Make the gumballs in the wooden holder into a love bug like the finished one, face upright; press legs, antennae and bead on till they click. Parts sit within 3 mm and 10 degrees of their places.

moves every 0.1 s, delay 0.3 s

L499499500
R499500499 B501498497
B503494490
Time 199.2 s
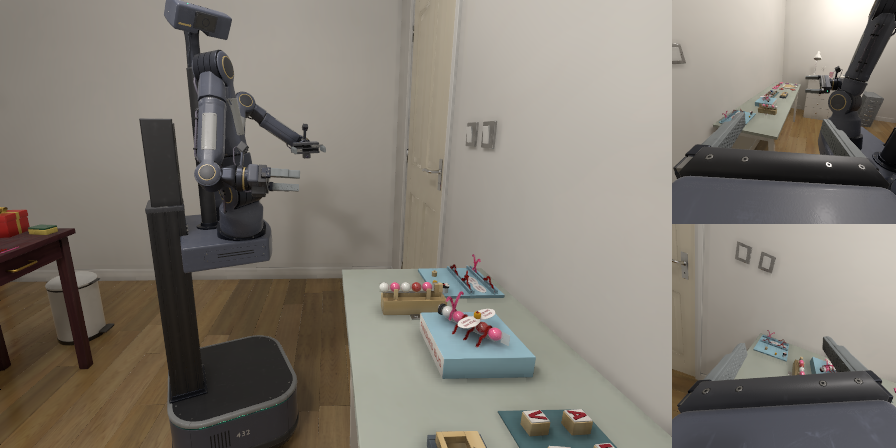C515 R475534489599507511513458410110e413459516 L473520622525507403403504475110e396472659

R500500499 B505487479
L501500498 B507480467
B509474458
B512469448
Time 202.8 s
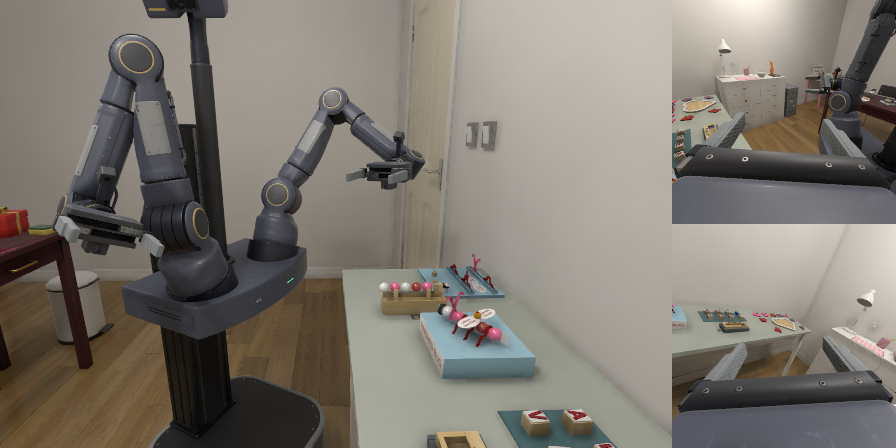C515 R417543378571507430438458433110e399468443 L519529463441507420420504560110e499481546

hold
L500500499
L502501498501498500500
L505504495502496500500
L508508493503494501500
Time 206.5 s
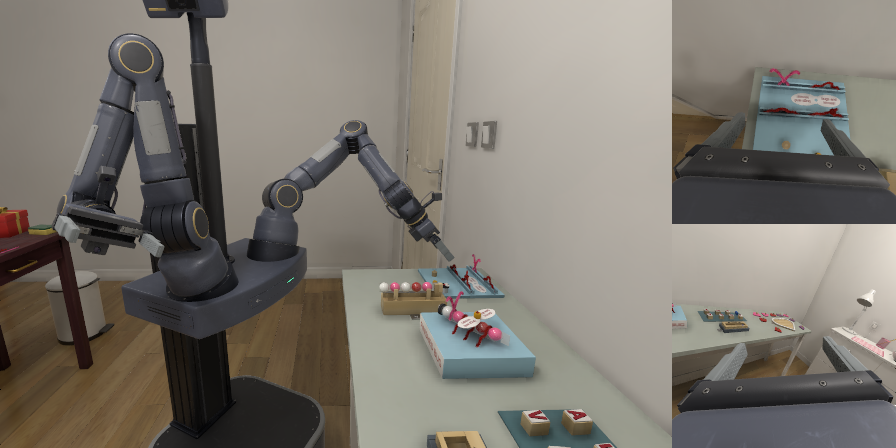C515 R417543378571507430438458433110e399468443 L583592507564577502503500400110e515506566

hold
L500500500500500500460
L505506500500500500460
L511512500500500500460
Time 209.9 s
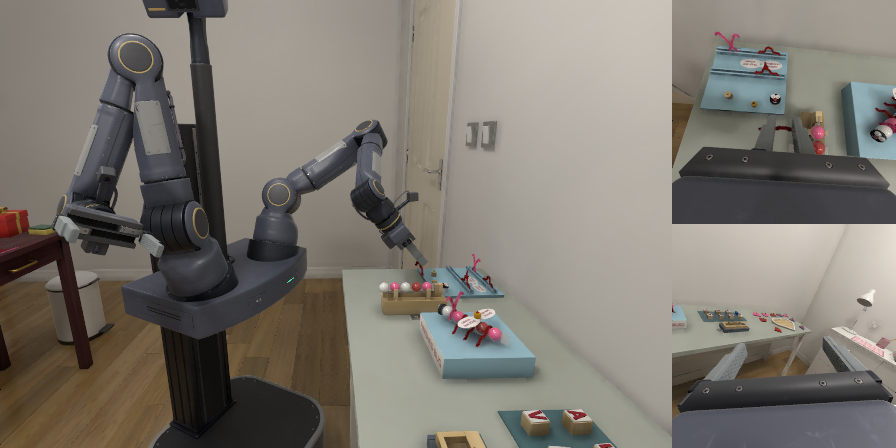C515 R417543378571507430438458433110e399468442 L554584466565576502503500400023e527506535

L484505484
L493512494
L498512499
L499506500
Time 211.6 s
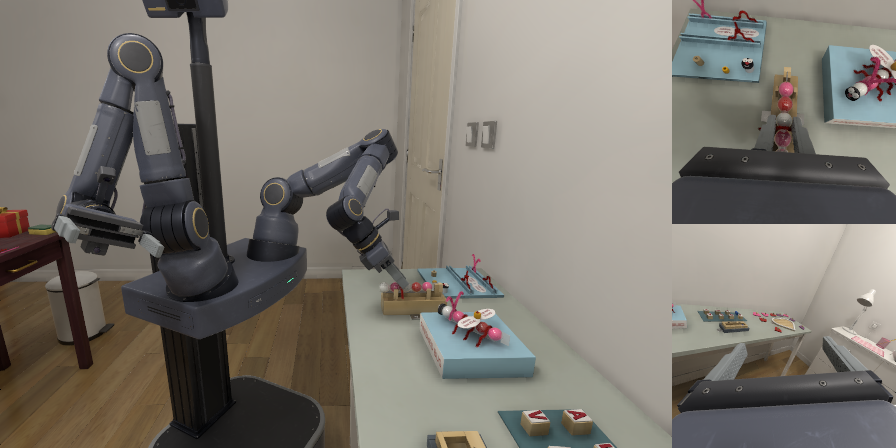C515 R417543378571507430438458433110e399468442 L542594454564577501502500400023e531514518

hold
L500511501
hold
hold
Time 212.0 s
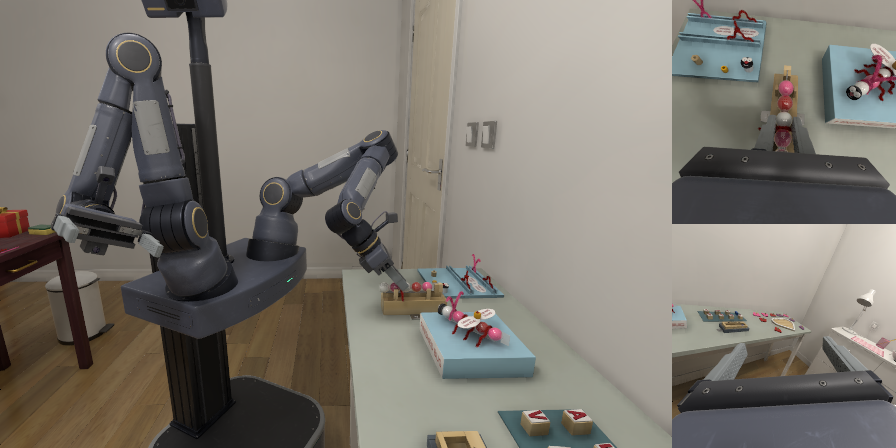C515 R417543378571507430438458433110e399468442 L542595454566576501502500400023e532514517

L500507501
L500504501
L500501501
L500499501500500501510
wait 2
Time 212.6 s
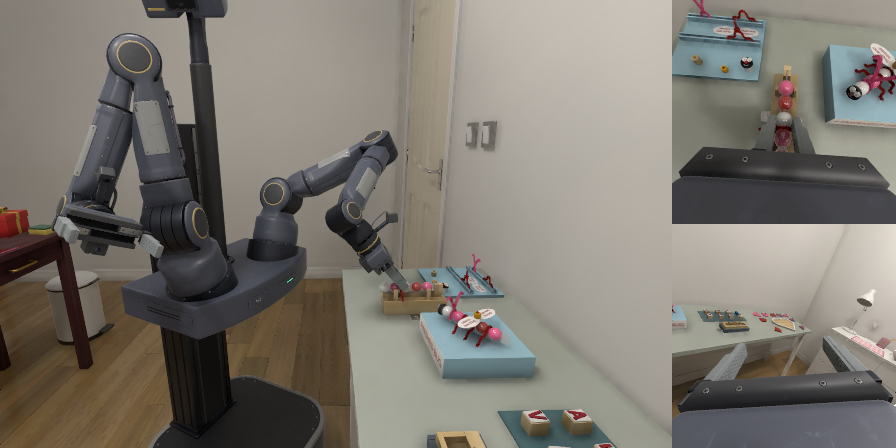C515 R417543378571507430438458433110e399468442 L542595454565576501502500400023e531514517

hold
L500499500
hold
hold
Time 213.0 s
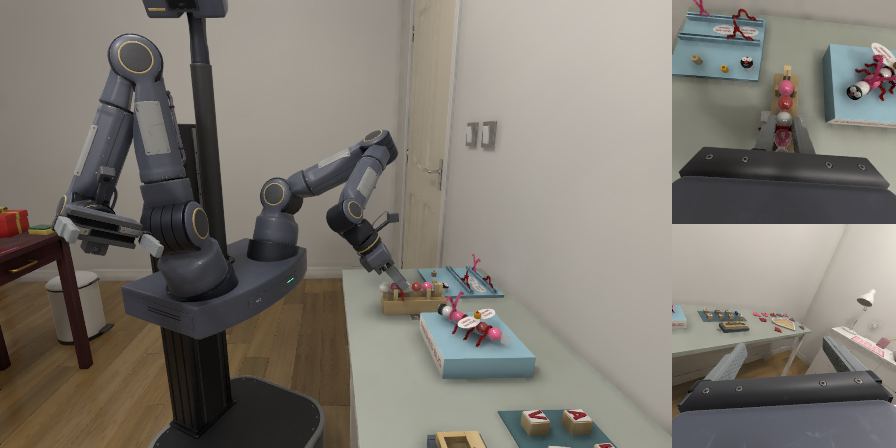C515 R417543378571507430438458433110e399468442 L543595454564577501502500400027e531514517

hold
hold
hold
L499499501
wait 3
L500490501
L502481503e496491509
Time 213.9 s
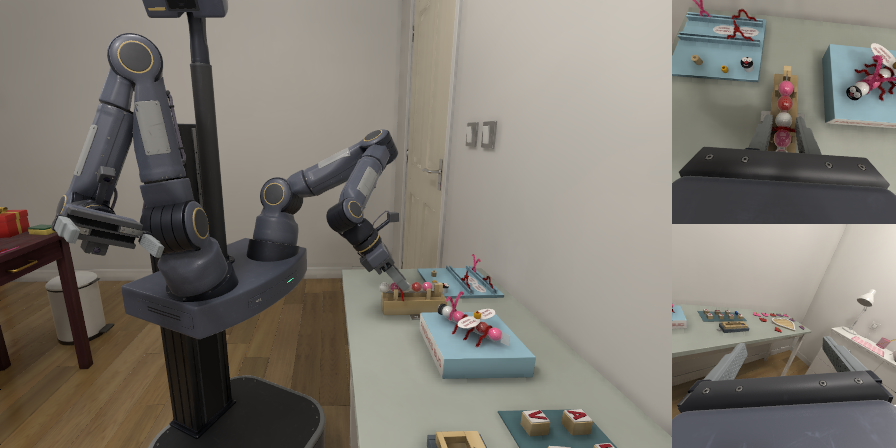C515 R417543378571507430438458433110e399468442 L543594454564577501502500400033e531513517

L512480508e496491517
L524485513e497493525
L536491518500500499500
L543497522
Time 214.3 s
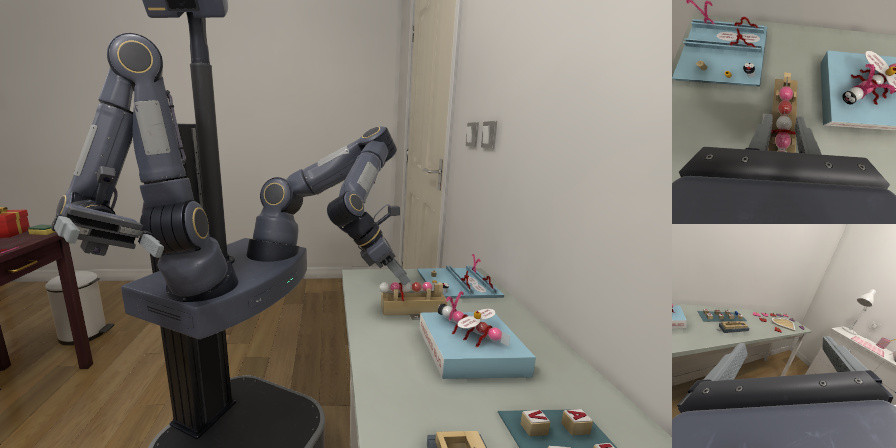C515 R417543378571507430438458433110e399468442 L545589455564577501502500400033e530510521

L547500525500499499500
L546500525500499499503
L546500525500500498500
L547500525e500507522
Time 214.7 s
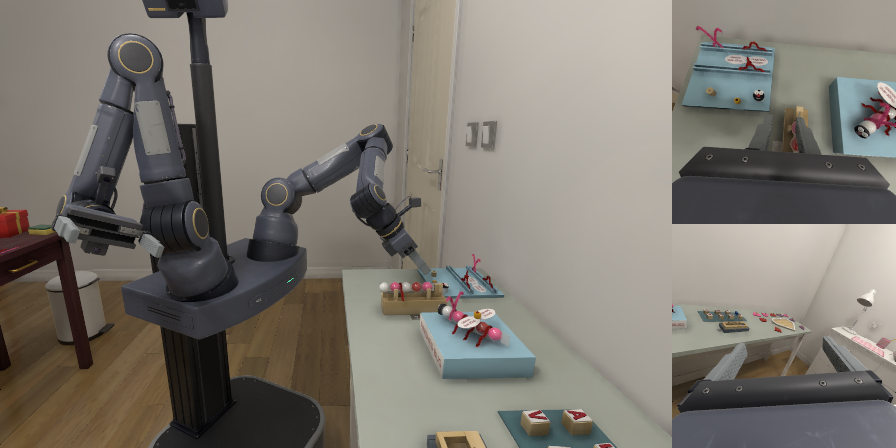C515 R417543378571507430438458433110e399468442 L562587464565576502502500400033e529509533

L547500525500500499500e501509520
L547500525500499499500
L545499523
L542500522500500498500
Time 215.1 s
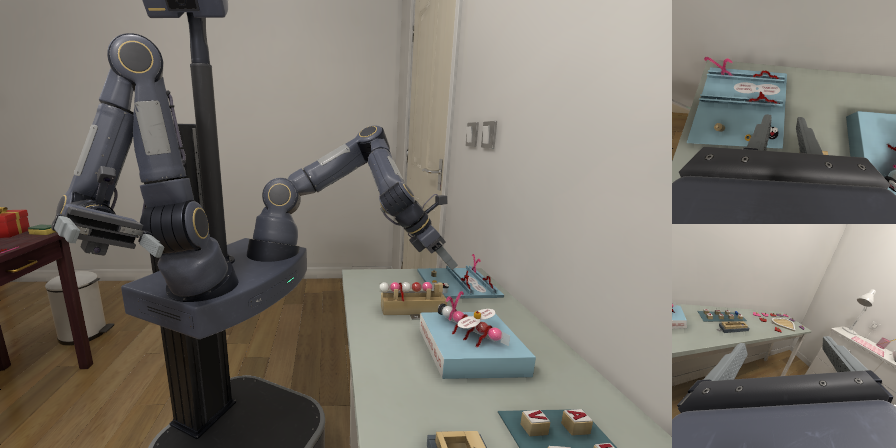C515 R417543378571507430438458433110e399468442 L582587474566575502503500400036e529512543

L533505518
L522510512
L511514506
L503516502
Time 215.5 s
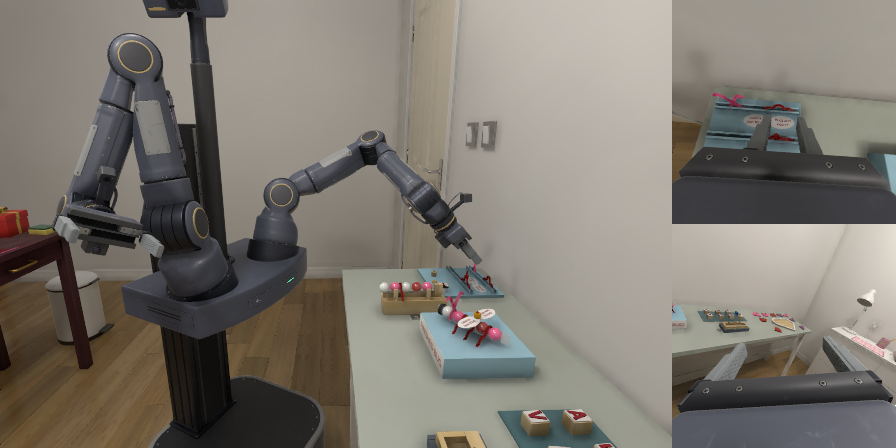C515 R417543378571507430438458433110e399468442 L600588483567574503503500400036e530515547

L499511500
L499505500
L499502500
hold
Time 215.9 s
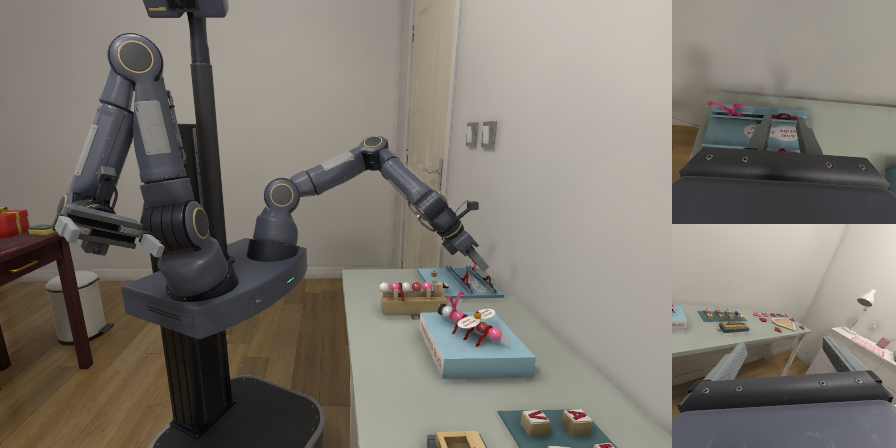C515 R417543378571507430438458433110e399468442 L603594484567574503503501400036e532519547

hold
hold
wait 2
L499498500
hold
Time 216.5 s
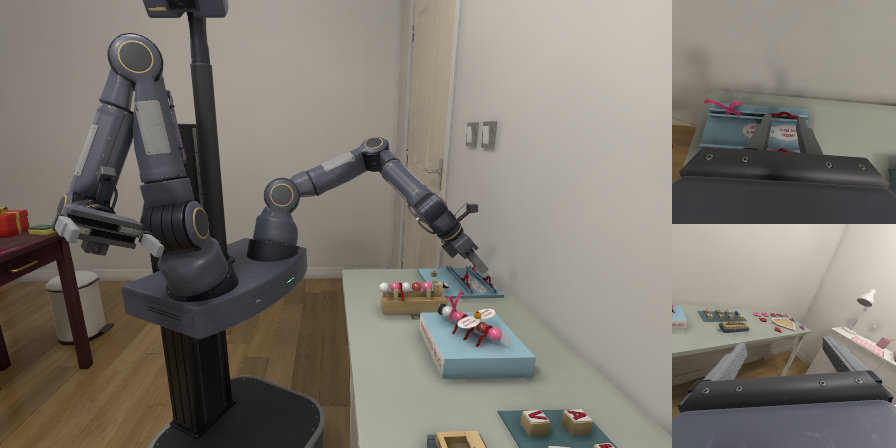C515 R417543378571507430438458433110e399468442 L603595484567574503503500400036e532519546

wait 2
L505507500
L512515500
L515518500499499499500
L514515500
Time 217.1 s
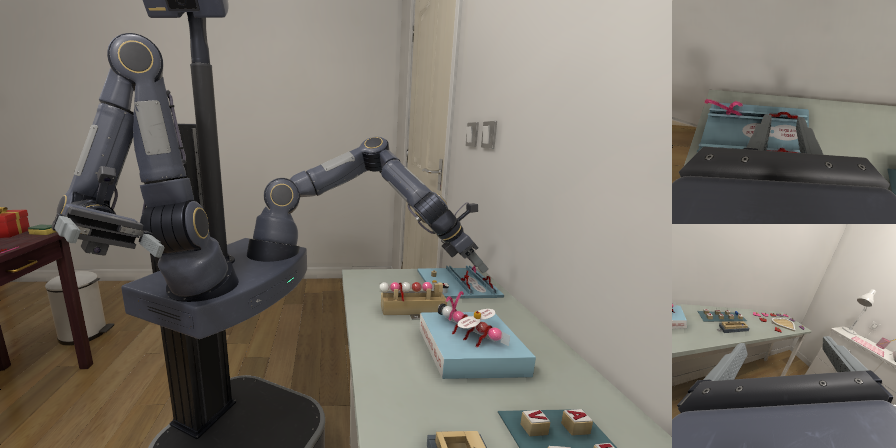C515 R417543378571507430438458433110e399468442 L603595484567574502503500400036e532520546

L509510500
L504505501e502508501
hold
L500499501
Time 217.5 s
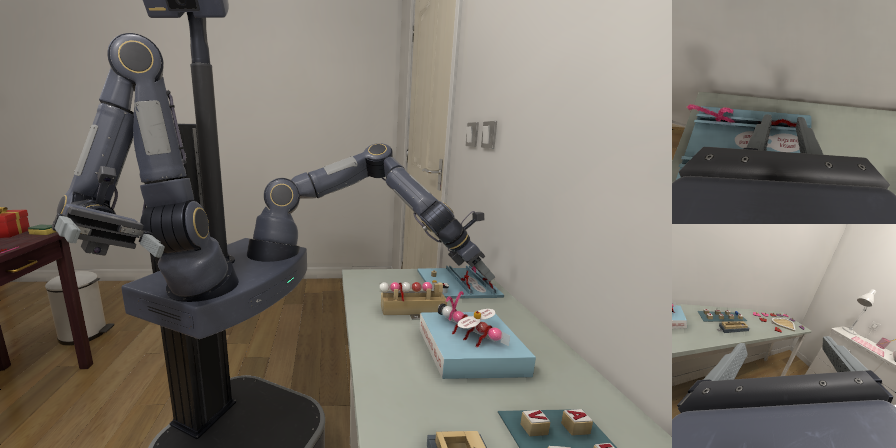C515 R417543378571507430438458433110e399468442 L610603484568573503504500400036e535526544

hold
L500499500500501500464
hold
L499499500500500500500
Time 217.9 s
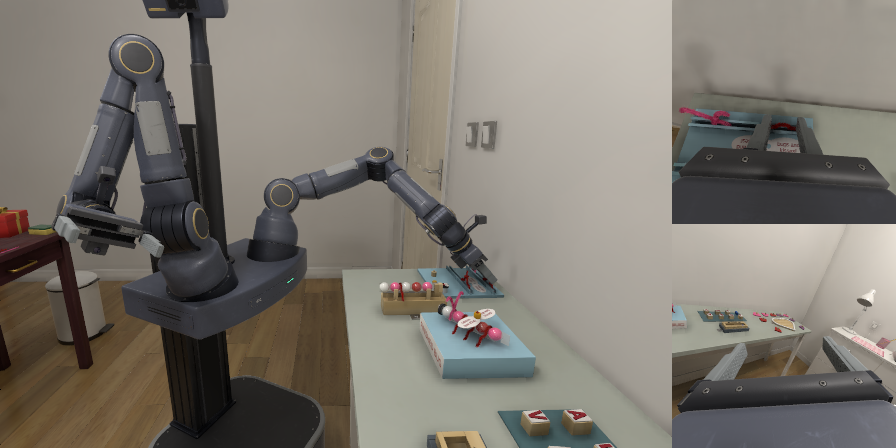C515 R417543378571507430438458433110e399468443 L610603484568573503504500400036e535527544

hold
hold
hold
hold
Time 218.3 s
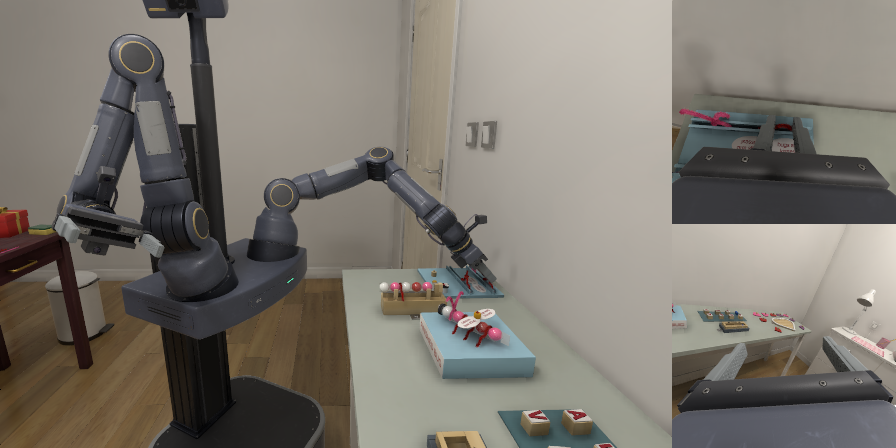C515 R417543378571507430438458433110e399468443 L610603484568573502504500400023e535527544

hold
L498489500
L496478499
L487467493
L476465486
L464473480
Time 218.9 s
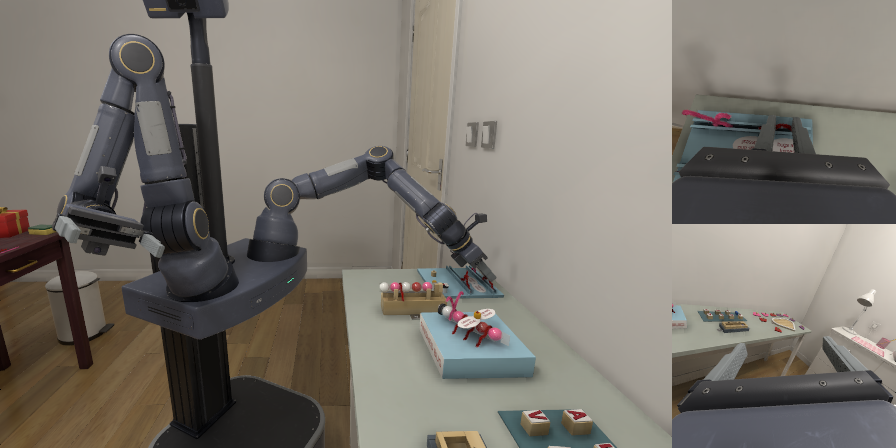C515 R417543378571507430438458433110e399468443 L610599484568574502504500400023e534524545

L454483475
L451491474e497489489
L450493473
L450493473500501500500
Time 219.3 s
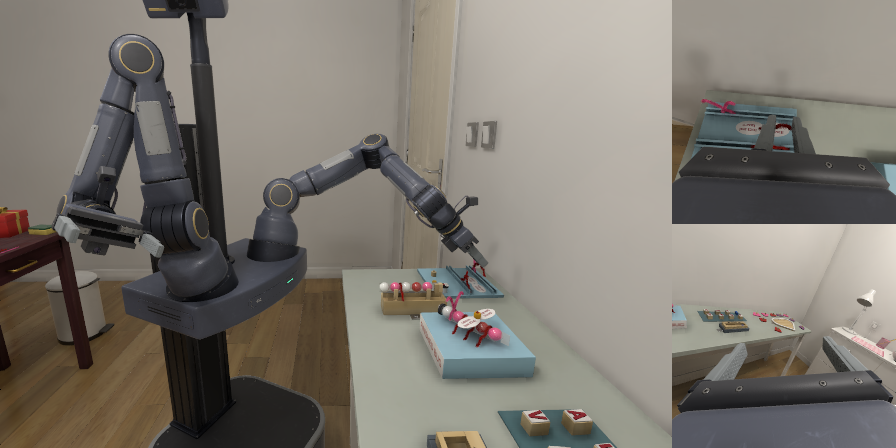C515 R417543378571507430438458433110e399468443 L596588476568573502504500400023e531515543

L450492473
L450492473
L451493473
L459495478e501498476
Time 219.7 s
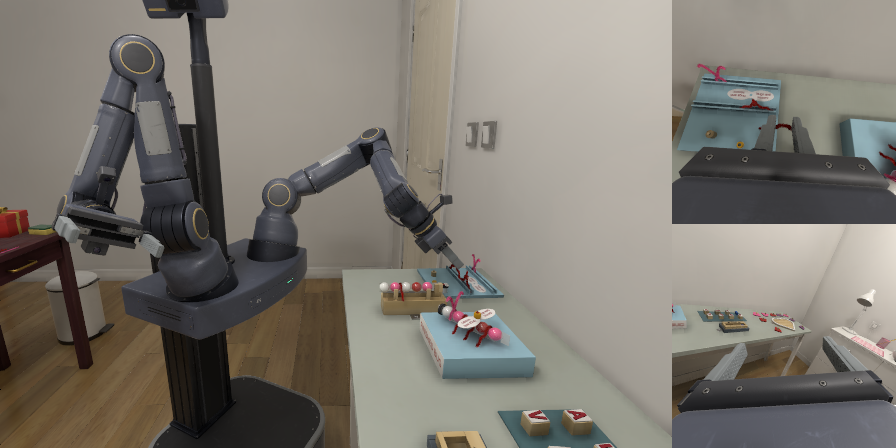C515 R417543378571507430438458434110e399468443 L575585465568573501503499400023e530511536

L467497482e502501480
L479505489
L491512496
L498512500
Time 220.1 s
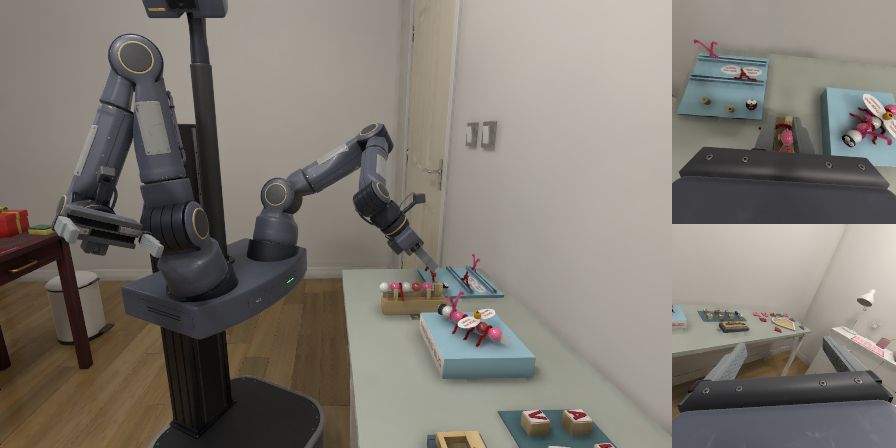C515 R417543378571507430438458433110e399468443 L559583456568573501503500400023e529509527

L499506501
L499502500
hold
hold
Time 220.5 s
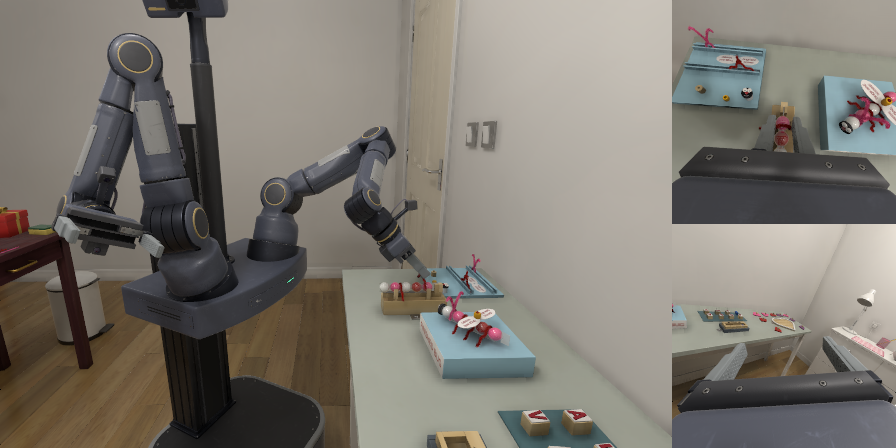C515 R417543378571507430438458433110e399468442 L555587454568573502503500400023e531511522

L500499501
hold
hold
hold
L500499501
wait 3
L499506501501501500500
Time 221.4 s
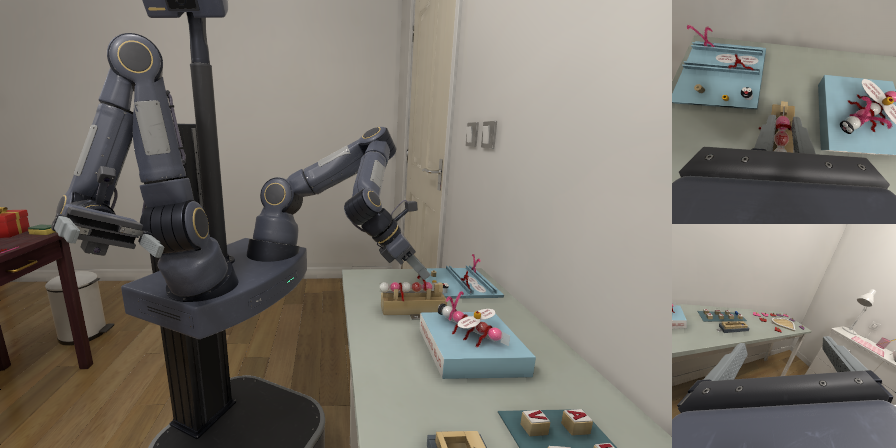C515 R417543378571507430438458433110e399468442 L555587454568573502503500400023e531511523

L500512502
L500515501
L499514501
L499512501
L499509501
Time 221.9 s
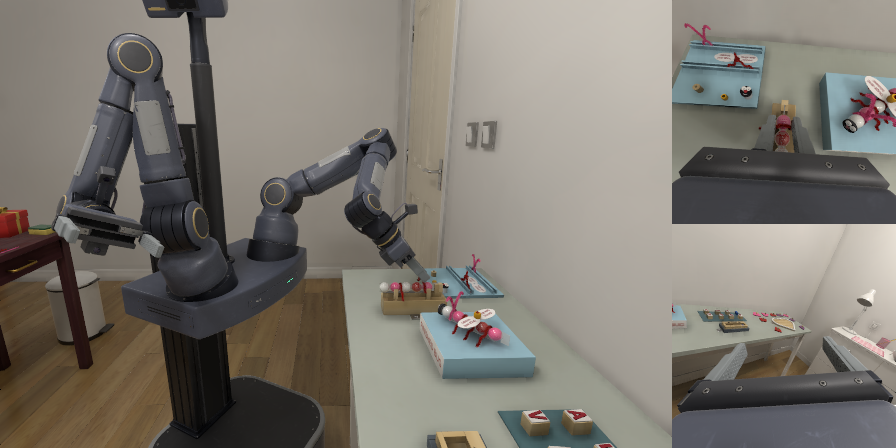C515 R417543378571507430438458433110e399468442 L556591454568573502502500400023e532514522

L500508501
L499511501
L500511501
hold
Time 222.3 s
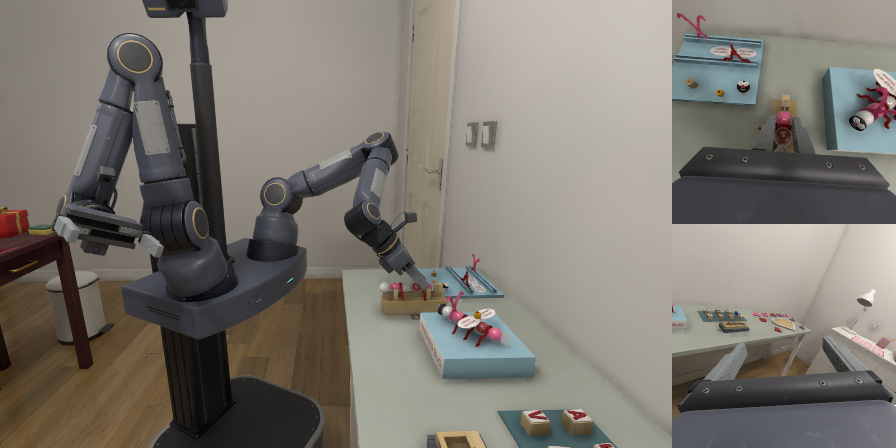C515 R417543378571507430438458433110e399468442 L555594454568573501502500400023e532515521

hold
L500507501
L500504501
L500501501
L500499501500500502510
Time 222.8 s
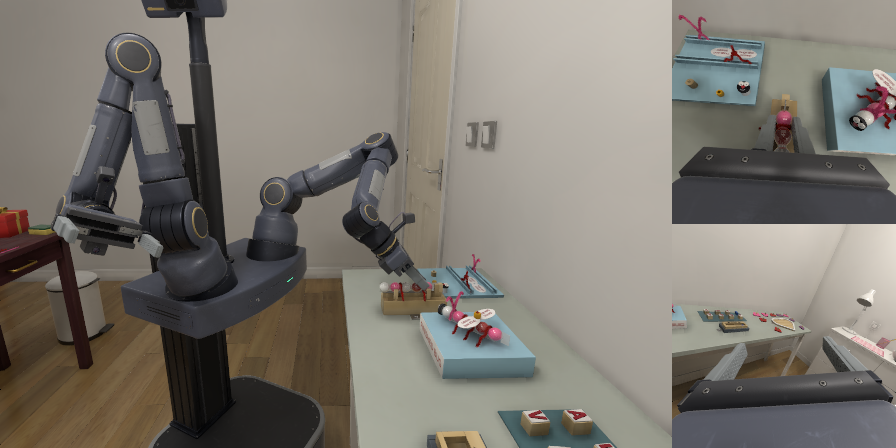C515 R417543378571507430438458433110e399468442 L555594454570572501502500400023e533515520

hold
hold
hold
hold
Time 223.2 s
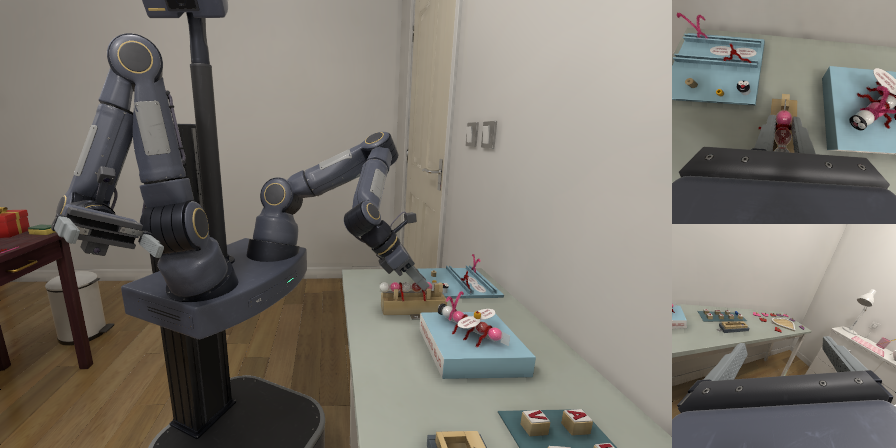C515 R417543378571507430438458433110e399468442 L555594454568573501502500400023e532515521

hold
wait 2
L500489501500501500500
L501480503500503500500e495490512
L507481507500509500500
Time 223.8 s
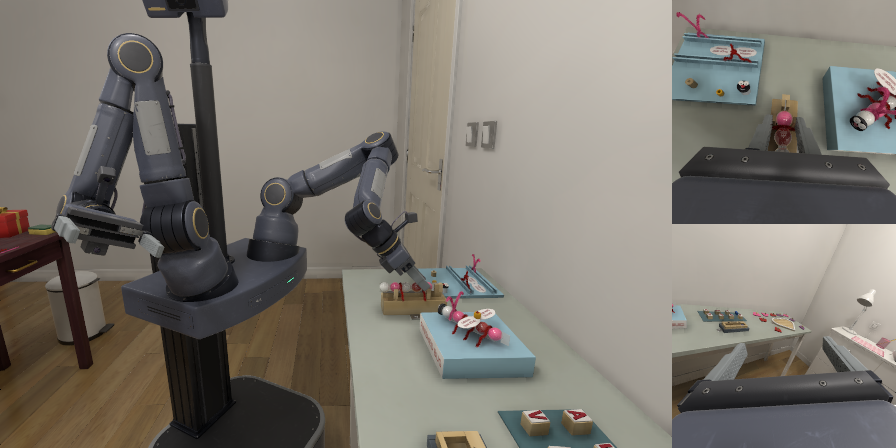C515 R417543378571507430438458433110e399468442 L556594454568574502502500400033e532515521

L513488512500515501497
L520493517501522501500
L523496520501527501500
L524497521501529501500
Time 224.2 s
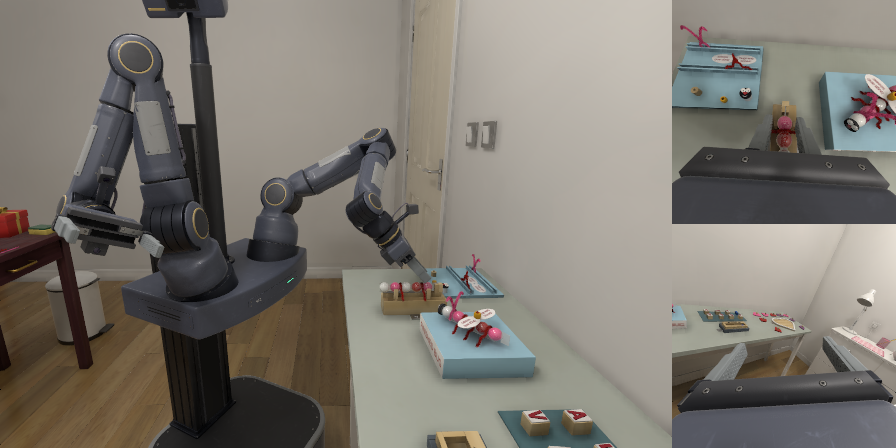C515 R417543378571507430438458433110e399468442 L558588456567574496493501400033e530510530

L523498521501529501497
L521498519500527501500e483497540
L519498518500525502500e483493527
L517497516501523501500e487495518
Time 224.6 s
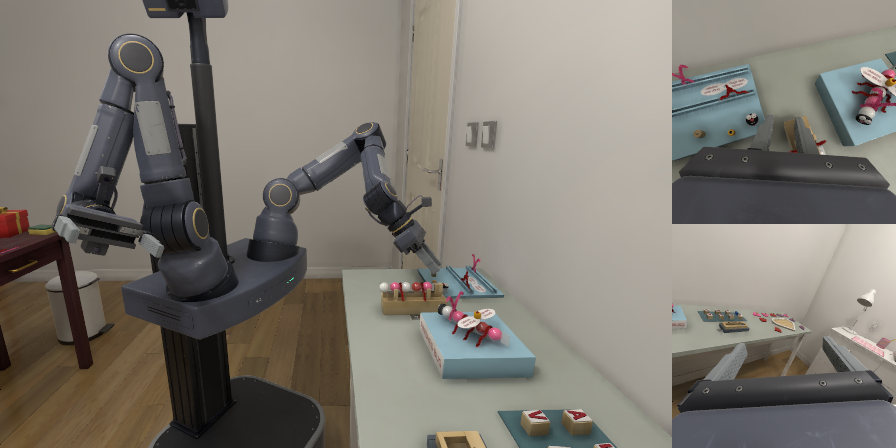C515 R417543378571507430438458433110e399468442 L567587464560575473456502410027e523506551

L517497515501521500500e495513524
L515498514500520500500e504537534
L516499516501522501497e509558539
L518498519501525501500e510565533
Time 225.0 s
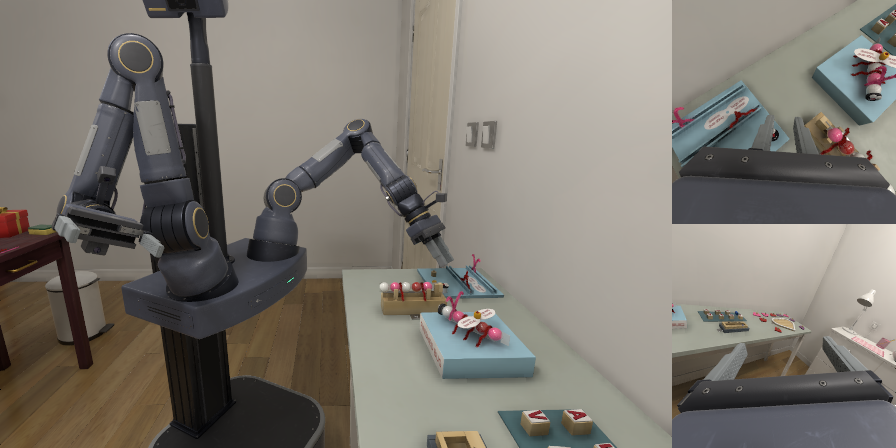C515 R417543378571507430438458433110e399468443 L576586472545577455428502431027e518507562

L520497522501528501500
L520497523501529500500
L518498521501527500495
L515499517501523500500
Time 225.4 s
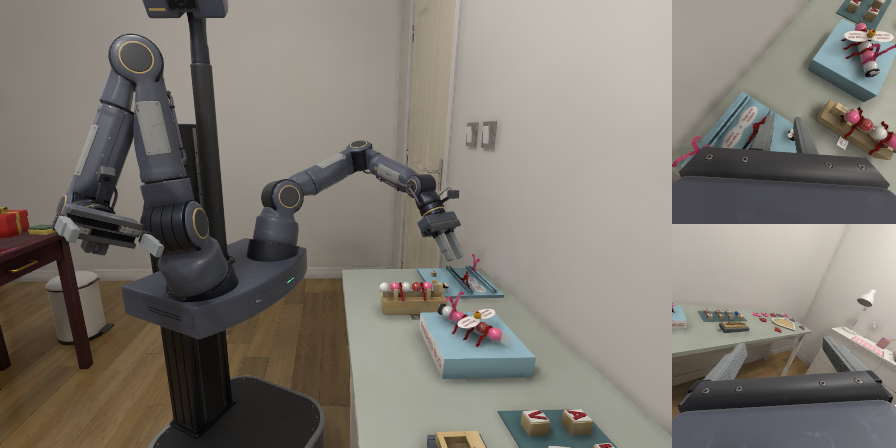C515 R417543378571507430438458433110e399468442 L584586479527578444410501457027e522531575

L510503512501516500500
L504510506501508500500
L501512502500503500500
L499509500
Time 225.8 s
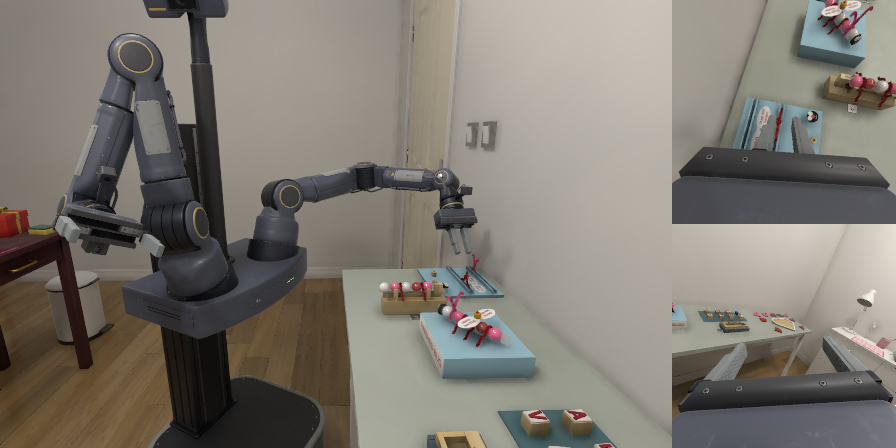C515 R417543378571507430438458433110e399468442 L591585488505579438400500492022e527542571

L499505500
hold
hold
hold
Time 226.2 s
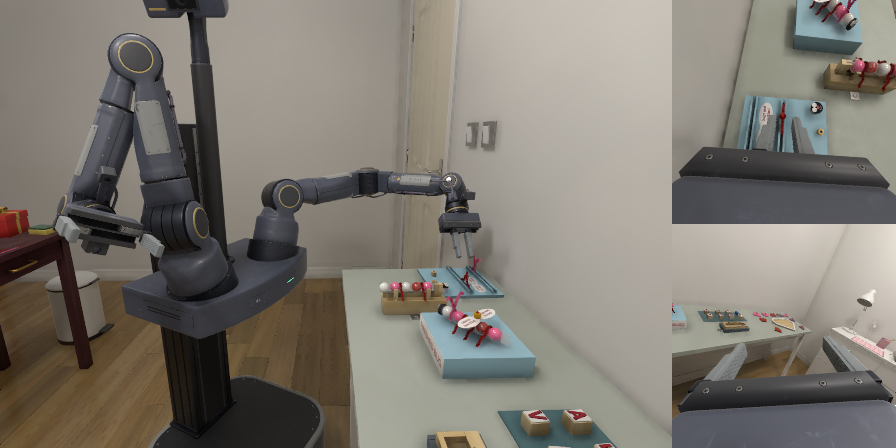C515 R417543378571507430438458433110e399468442 L592589489502578438400499497022e528545571

hold
hold
hold
L499498499
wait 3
L499508494
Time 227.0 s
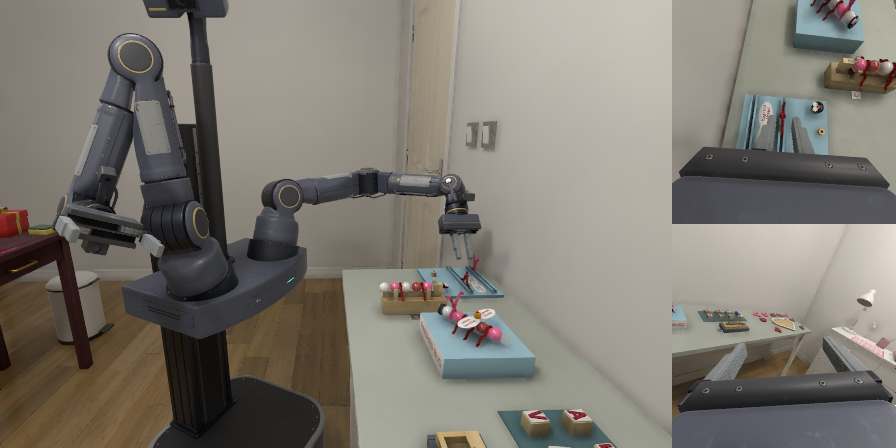C515 R417543378571507430438458433110e399468442 L592590488502579438400500497022e528545571

L499516488501500499500
L499519484
L500517486500500500496
L500512491500500500500
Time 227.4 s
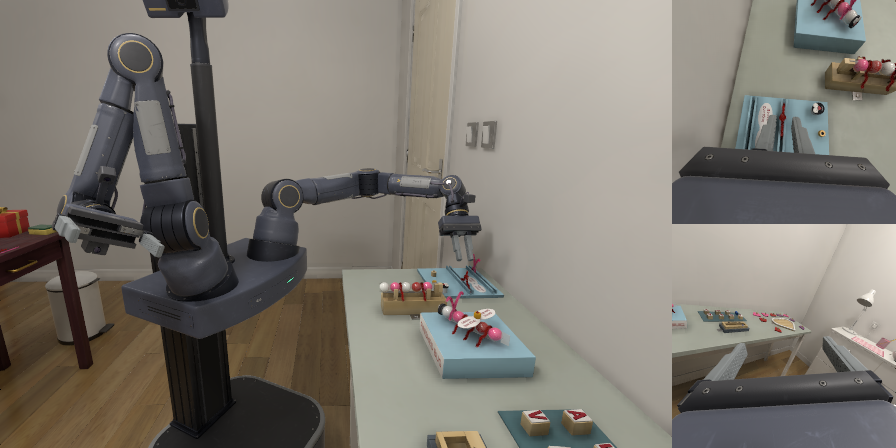C515 R417543378571507430438458433110e399468442 L592593486502579439400500497022e529547570

L499506495
hold
hold
L499499501500500500496
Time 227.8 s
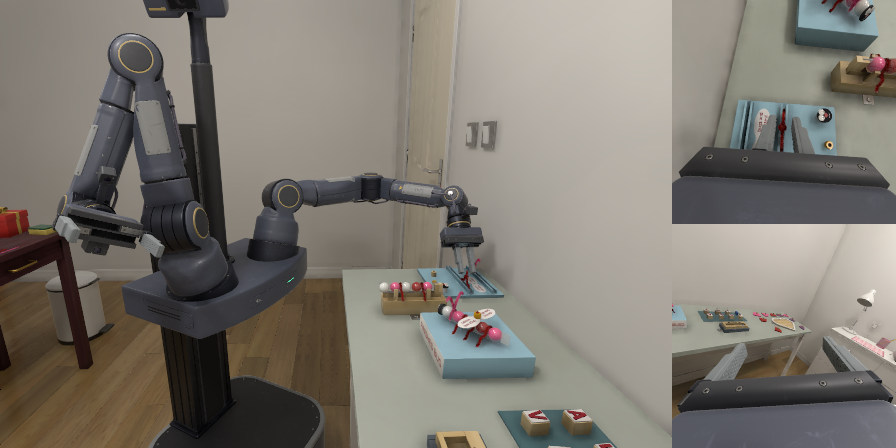C515 R417543378571507430438458433110e399468442 L592599482502579439400500497022e530549567

hold
L499499500500500500496
hold
L499499500500500500497
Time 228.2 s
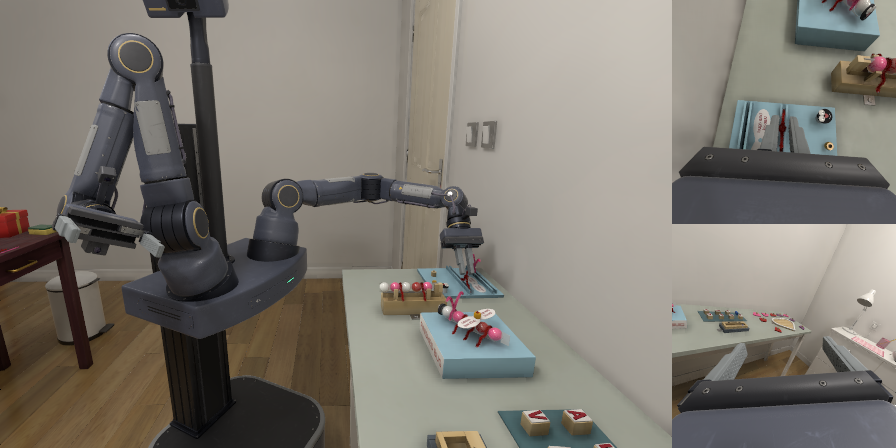C515 R417543378571507430438458433110e399468442 L592599482502579439400500497014e530550567

hold
L499498500500500500497
hold
L499497500
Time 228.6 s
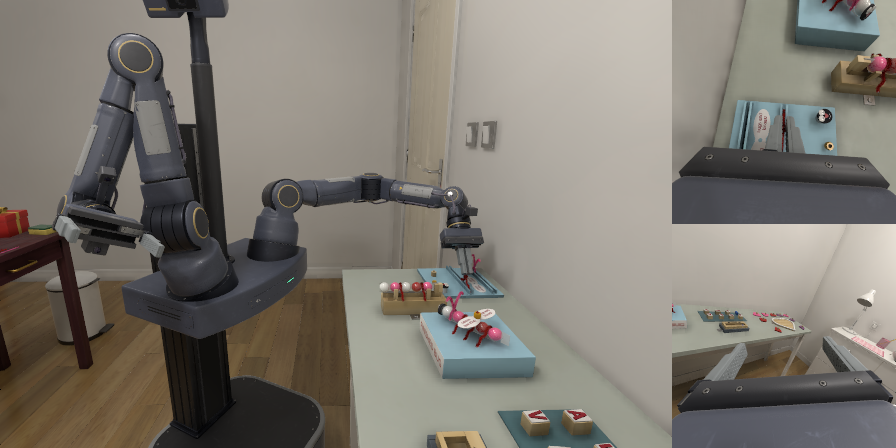C515 R417543378571507430438458433110e399468442 L592599482502579439400500497004e530550567

L499490500
L498480499
L492467495
L484462490500500500506
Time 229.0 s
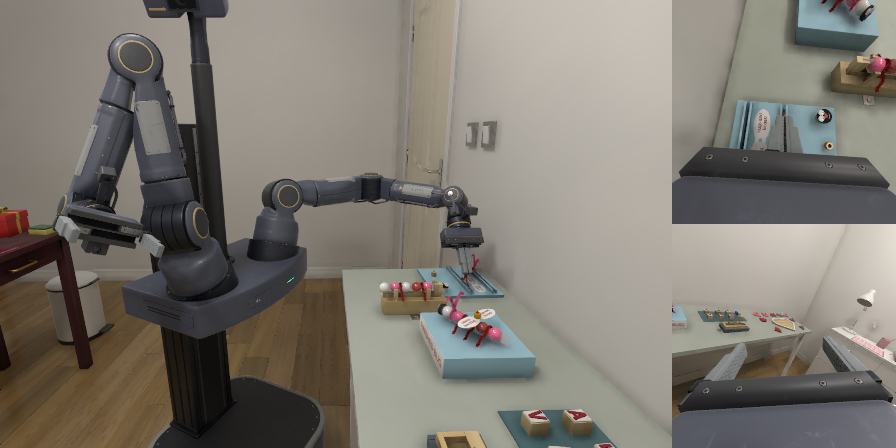C515 R417543378571507430438458433110e399468442 L592597482502579439400500497001e530549567

L472466482
L463477476500501500500
L458486473
L456493472
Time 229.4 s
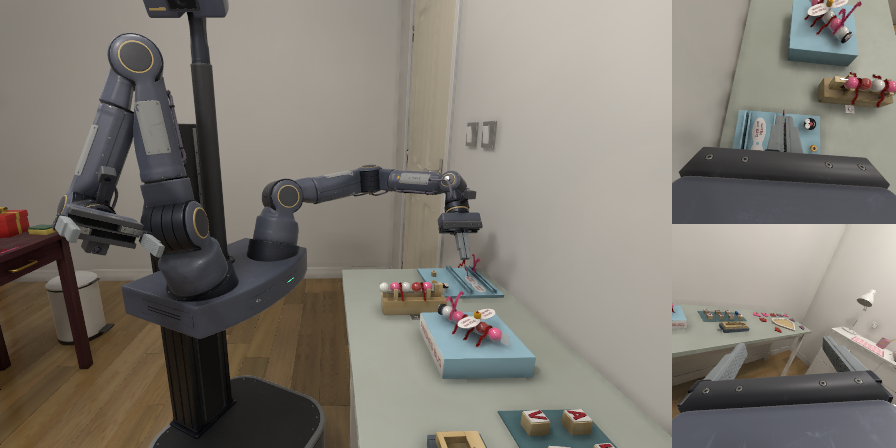C515 R417543378571507430438458434110e399468442 L586584477502579439400500496001e529540568

L455496472
L455496471
L455495471
L457496472500501500500
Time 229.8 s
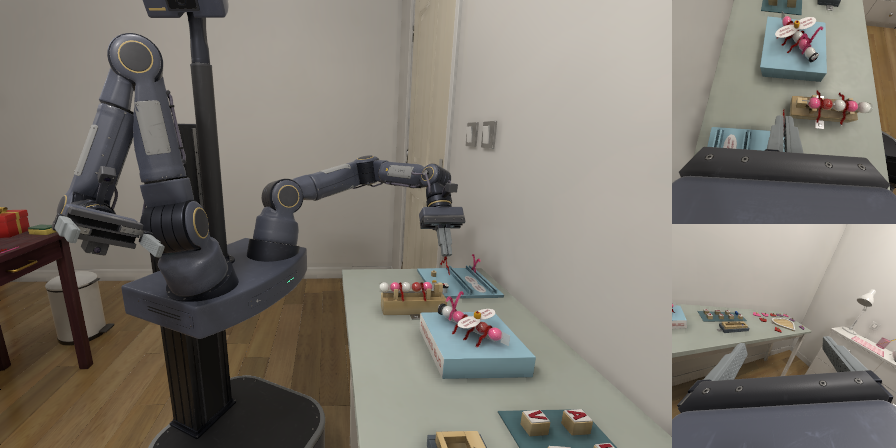C515 R417543378571507430438458433110e399468442 L568580466502579439400500497001e527533569

L464498477
L473500483
L485507491
L494512497
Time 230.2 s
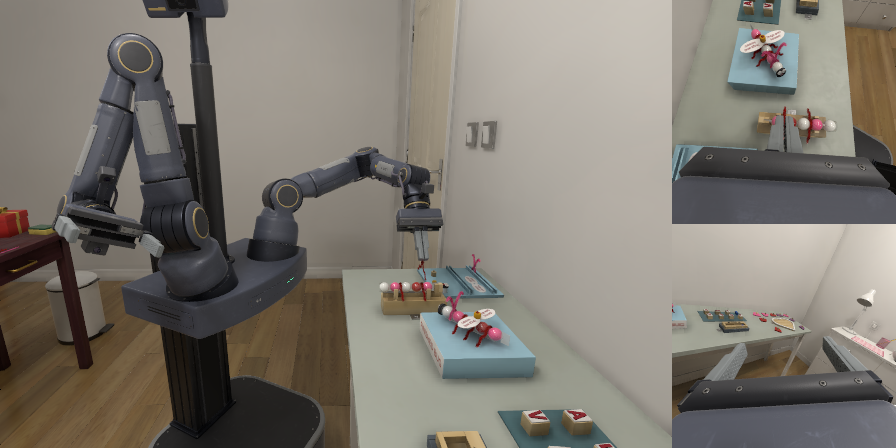C515 R417543378571507430438458433110e399468442 L551579455502579439400501498001e527526565

L499511500
L500506501
hold
hold
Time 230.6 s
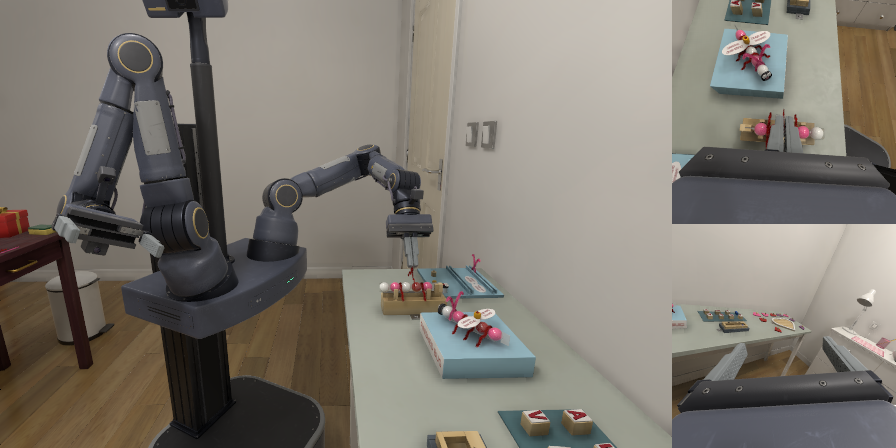C515 R417543378571507430438458433110e399468442 L547582452501579439400500498001e528525563

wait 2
L499506500
L499512500
L499514500
L499513500
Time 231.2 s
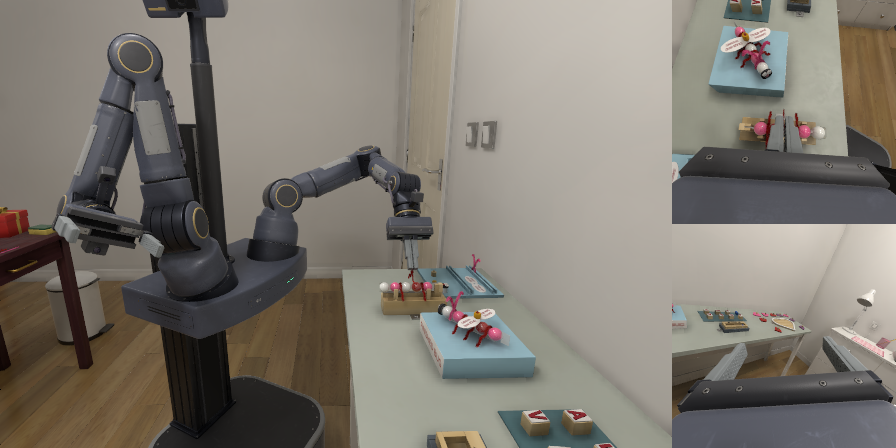C515 R417543378571507430438458433110e399468442 L547583452502579439400500498001e528526563

L499512500
L499510500
L499508501
L499511501
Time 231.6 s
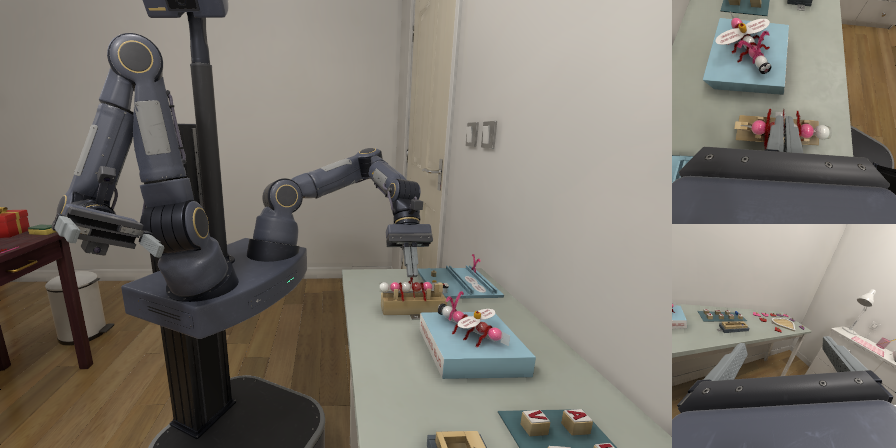C515 R417543378571507430438458433110e399468442 L547590452501579439400500498001e529529563

L500511501501500501500
hold
hold
L500507501
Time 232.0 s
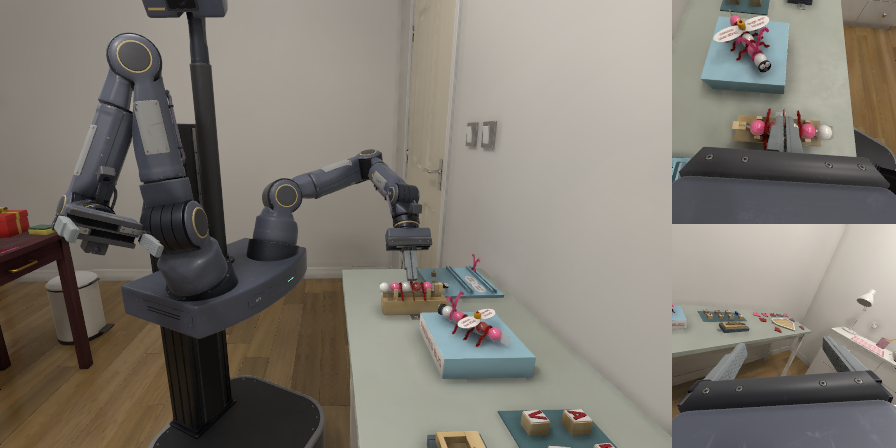C515 R417543378571507430438458433110e399468442 L547590452502578438400501498001e529529563

L500503501
L500501501
L500499501501500500514
L500499501501500500500
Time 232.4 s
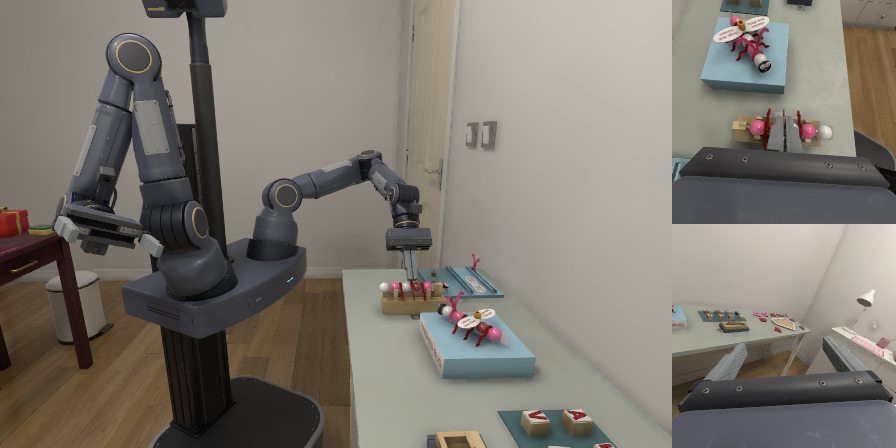C515 R417543378571507430438458433110e399468442 L547590452501578438400500498001e529530563

hold
hold
hold
hold
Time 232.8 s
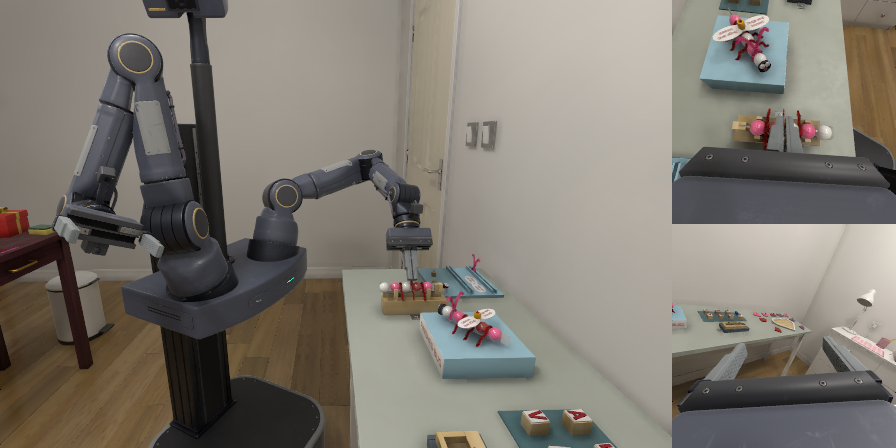C515 R417543378571507430438458433110e399468442 L547590452501579439400500498002e529529563

hold
hold
L499490501
L502482504
L511484513e495503511
